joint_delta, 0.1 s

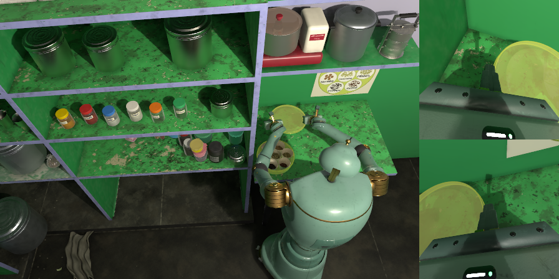R joints 63 20 -61 73 35 -68 -108, 711 -145 102, 80 0 -60, 0 -100 -1, 0. L joints 53 6 -40 71 21 -76 -118, 705 110 102, 79 4 -61, 4 -100 -2, 0. Torso joints 366. Base. Camera -581 540 1800, 58 -1 -82, -10 -99 -6

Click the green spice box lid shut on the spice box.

R469543499618520475505501 L406506534665481371562500 B500500500
